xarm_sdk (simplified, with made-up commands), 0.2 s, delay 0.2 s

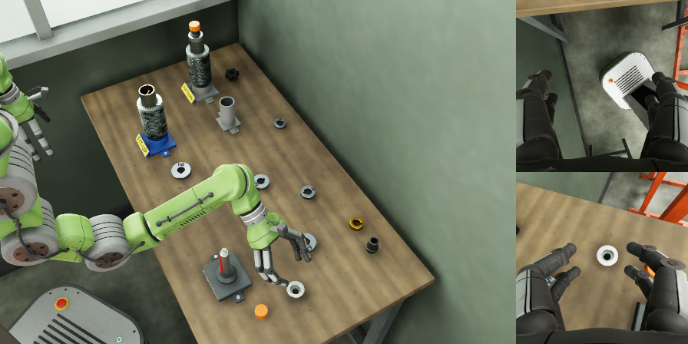R 367 -623 855, -15 -69 -71, -98 21 1, 66, tips 19 -41 147, 18 41 147, -18 41 147, -18 -41 147. L 362 140 899, 8 -21 -97, -64 -76 11, 126, tips 18 74 147, 18 -74 147, -18 -74 147, -18 74 147. Camera -156 -838 1934, 54 31 -79, 50 -87 0
right.set_servo_cartesian([366.8, -623.4, 855.1, 179.6, -44.5, -101.6])
right.set_gripper_position(442)
right.move_thumb(18.6, -41.1, 146.8)
right.move_index(18.4, 40.5, 146.9)
right.move_middle(-18.4, 40.8, 146.6)
right.move_ring(-18.4, -40.8, 146.6)
left.set_servo_cartesian([361.7, 139.8, 899.0, 173.8, -11.3, -39.2])
left.set_gripper_position(850)
left.move_thumb(18.4, 74.0, 146.6)
left.move_index(18.4, -74.1, 146.5)
left.move_middle(-18.4, -74.1, 146.5)
left.move_ring(-18.4, 74.1, 146.5)

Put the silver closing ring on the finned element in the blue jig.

right.set_servo_cartesian([353.2, -645.2, 855.1, 180.3, -47.6, -114.2])
right.set_gripper_position(445)
right.move_thumb(18.6, -40.5, 146.8)
right.move_index(18.4, 40.8, 146.9)
right.move_middle(-18.4, 41.4, 146.6)
right.move_ring(-18.4, -40.4, 146.5)
left.set_servo_cartesian([361.6, 139.9, 899.0, 173.8, -11.4, -39.2])
